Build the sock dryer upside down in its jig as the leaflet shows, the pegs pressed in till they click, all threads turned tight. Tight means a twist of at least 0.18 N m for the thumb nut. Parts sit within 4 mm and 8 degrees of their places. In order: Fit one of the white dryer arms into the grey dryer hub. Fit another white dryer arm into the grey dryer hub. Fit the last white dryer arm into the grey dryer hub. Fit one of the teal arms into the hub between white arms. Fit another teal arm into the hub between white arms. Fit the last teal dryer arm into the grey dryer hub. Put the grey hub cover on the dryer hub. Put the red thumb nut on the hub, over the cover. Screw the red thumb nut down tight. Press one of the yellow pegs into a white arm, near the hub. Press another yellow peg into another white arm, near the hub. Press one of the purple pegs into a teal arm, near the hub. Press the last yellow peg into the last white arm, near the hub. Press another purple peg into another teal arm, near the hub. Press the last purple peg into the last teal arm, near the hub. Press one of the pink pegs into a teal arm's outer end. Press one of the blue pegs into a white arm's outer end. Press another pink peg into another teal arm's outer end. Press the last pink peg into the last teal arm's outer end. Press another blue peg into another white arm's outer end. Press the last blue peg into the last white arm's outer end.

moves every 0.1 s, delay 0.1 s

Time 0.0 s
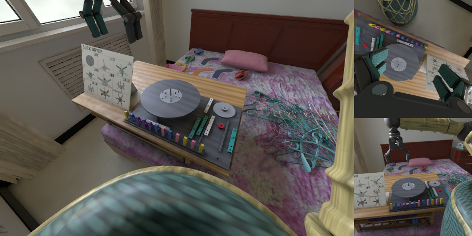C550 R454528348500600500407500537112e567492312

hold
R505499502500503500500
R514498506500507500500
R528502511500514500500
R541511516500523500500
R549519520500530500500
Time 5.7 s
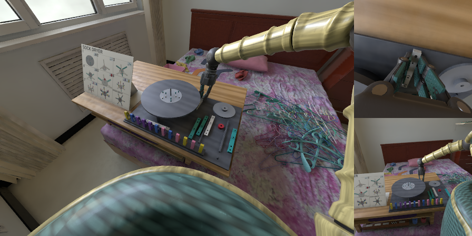C550 R539622400487597480585500448018e599514317

hold
hold
R501491499
R504483499
R509481497
R514484495
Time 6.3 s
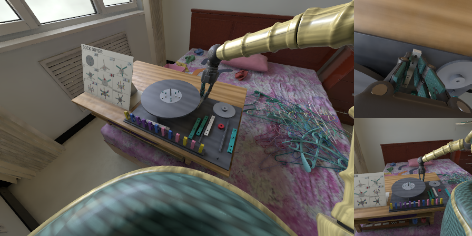C550 R541617399487597480585500448018e601511315

R516486495
R515485496
R509481497500498500500
R500477498500494500500
R488472496500484500500
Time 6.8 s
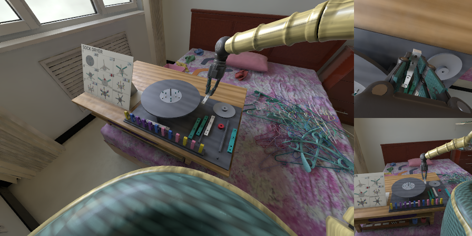C550 R546607397488597480587501451018e605507310

R476469492500474500500e485489500
R466473487500465499500
R460481485499460499500
R458487485499458500500
R458491485499457500500
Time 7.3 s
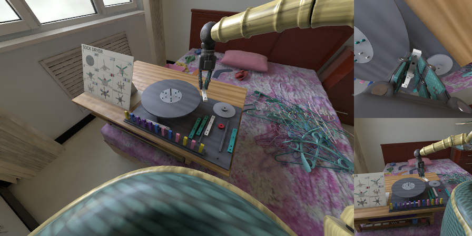C550 R531595391502597477600500507018e598503311

R458495484500457500500
R458498485500459500500
R460501486500463500500e478500508
R464503487499467501500e480500507
R469506488499474501500e484502507
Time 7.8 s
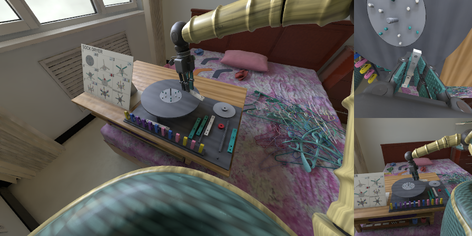C550 R508594383518597485567499574018e586503316

R476509491500482500500e488504507
R485510495500488500500
R493508498500493501500
R497504499
hold
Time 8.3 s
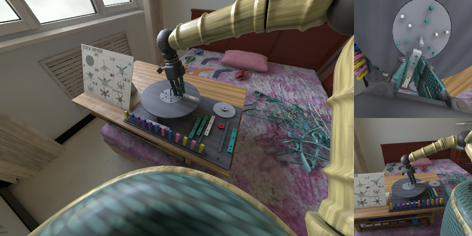C550 R499598379521597489545500589018e580505319

R500500500
hold
R500500500500500499500
R500502500
R499504500
R499506500
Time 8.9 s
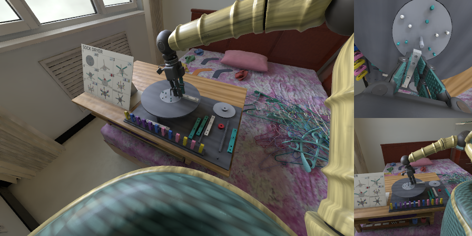C550 R499599380522597489545500589018e579506320

R500506499500501500500
R500506499500502500500
R500506500500503500500
R500506500
R500504500
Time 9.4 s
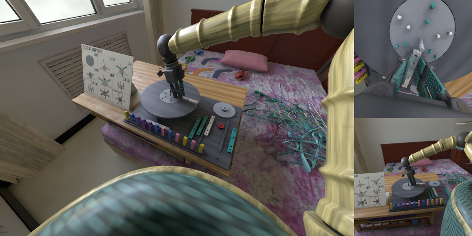C550 R499602379521597489548500588018e579507320

R500502500
hold
hold
R500500500500500500510
R500500500500500500508
hold
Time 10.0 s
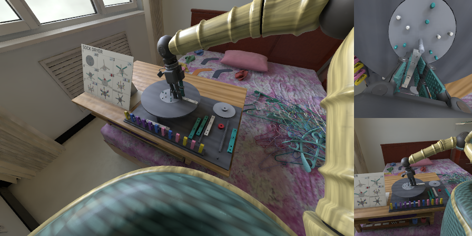C550 R499603379521597489548500588021e579507321

hold
R498494500
R496484501
R500478498
R508479490500498501500
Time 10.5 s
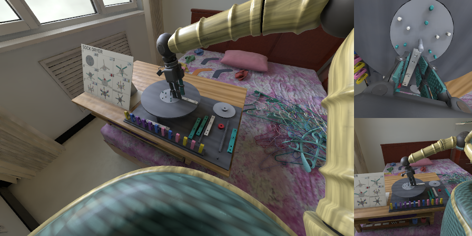C550 R498599380521597489548500588026e579505319

R521485478501496503500
R536493466501495505500
R544500459501493506474
R546505457502492507500
R546510456502492507500
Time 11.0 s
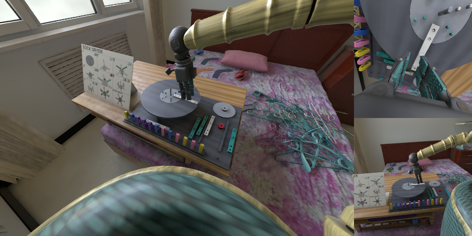C550 R512594366516598493540501592025e599501308

R546514456502491507500
R544519459502491507500
R541524462501492506500
R534528468501494504500
R524530477501496503500
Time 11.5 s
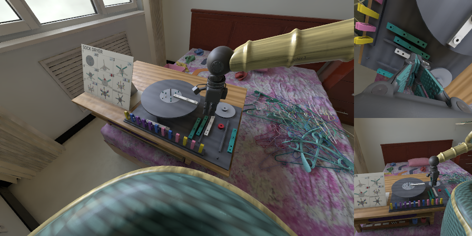C550 R538605342503600499524500597000e637509284

R513527487500497502500
R504520495500498501500
R501512499
hold
hold
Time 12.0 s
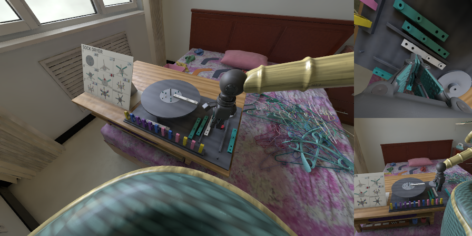C550 R544616337500600501520499598000e642514283

hold
hold
hold
R499500501
hold
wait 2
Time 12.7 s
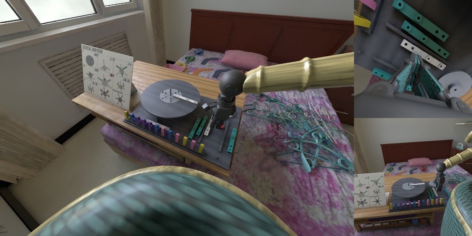C550 R544616337500600500520500598000e642514283

R499505500
R499512500
R499514500
R499512500
R499510500
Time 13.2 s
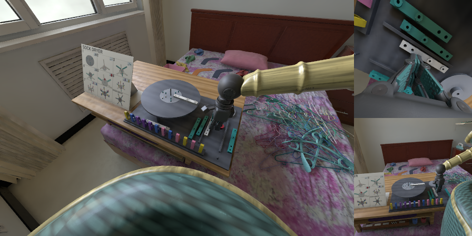C550 R543620337500600500520500598000e641516286

R500508499
R504504494
R507505490
R507505490
R505505492
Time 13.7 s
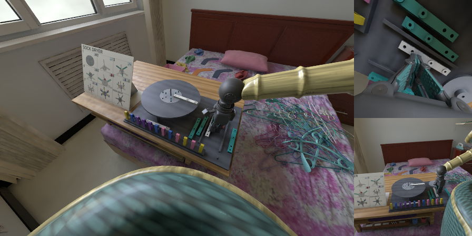C550 R545622336499600501520499598000e643517284

R503504495
hold
hold
hold
R501497499499495499500
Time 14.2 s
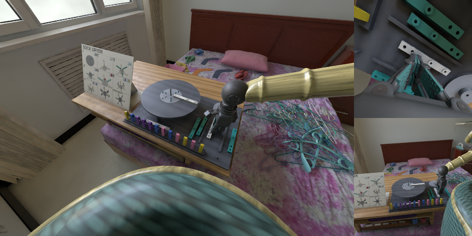C550 R546622334499600501520499598000e644517282

R501490500499489499519
R498486502500477500500
R496486503501465500500
R495490504500459500500
R494493506500458500500
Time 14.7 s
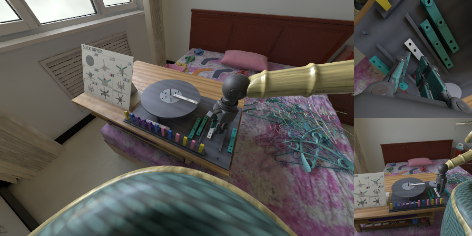C550 R545616334499600501471499596025e645518282

R493496507500458500500
R492498507500459500500
R493501506500465500500
R495503505500472500500
R497504503501480500500e501511506
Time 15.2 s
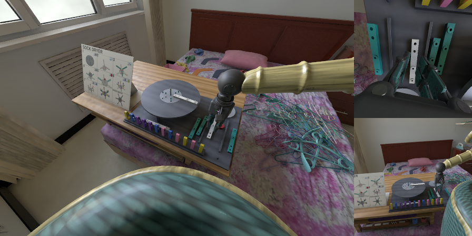C550 R541615338499600500416499555025e645524287

R499504501501488500500
R500502500500494500500
hold
R499500500
hold
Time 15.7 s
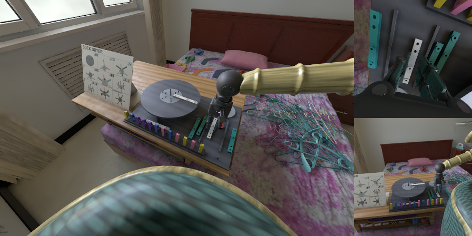C550 R541617338500600501410499544025e646526288

R500502500
R500509500
R500516499
R500517499
R500514499
R499507500
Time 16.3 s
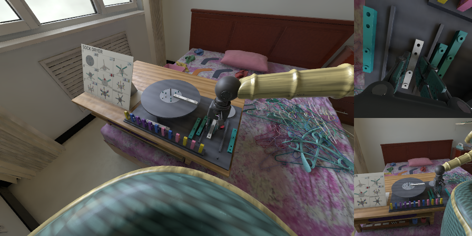C550 R541623338500600500410499545025e645529290

R499502500
hold
R500500499500500500475
hold
hold
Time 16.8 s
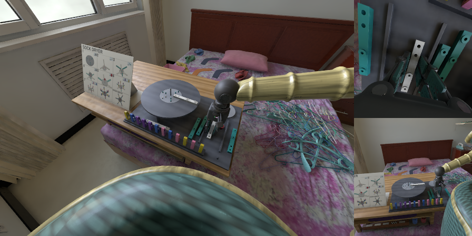C550 R541624338499600501411499545022e645529290

hold
hold
hold
R500490500
R500478501
R498465503500499500500
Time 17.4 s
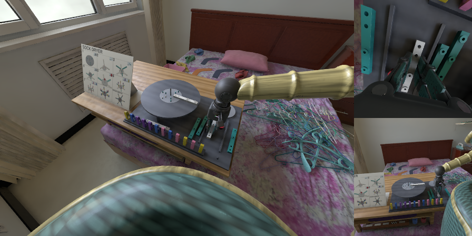C550 R541620338499600501411499545017e646527288

R495457507500497500500
R486455518500495499500
R476458529500493499500
R468466539500492500500
R464472543500491500500
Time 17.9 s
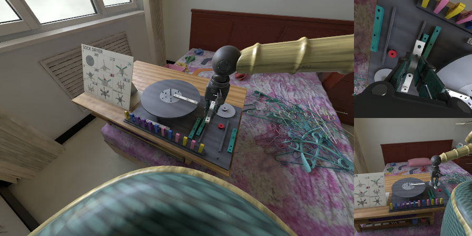C550 R532597349500600500406500535017e636517293

R463478545500489500500
R462482547501489500500
R462486548501489500500
R461489548501489500500
R461493548501490500500
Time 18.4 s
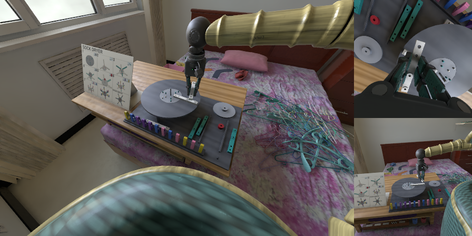C550 R511587375500600499401500515017e613517312

R460495548502490501500
R460499548502490501500
R462503547501491500500
R467510542501493500500
R474516533502495500500
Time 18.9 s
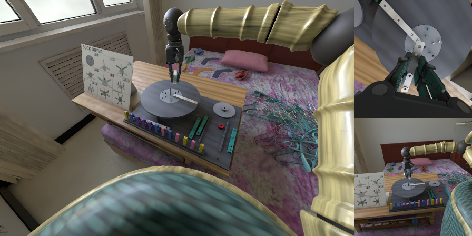C550 R491587399499600499400499498017e587525328

R485523519502497500500
R494528508501498500500
R499525502
R500517500
R500507500
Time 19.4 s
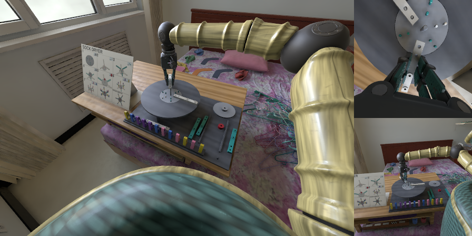C550 R486599405500600500400500495017e582531332

hold
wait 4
R500500499
hold
hold
hold
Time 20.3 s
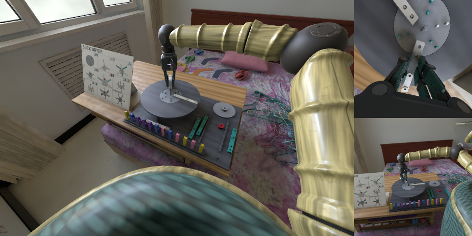C550 R486600405500600500400500495017e582532332

R501502499
R502505499
R501506499
R500505500
R500506500500501500500
R501507500500503500500
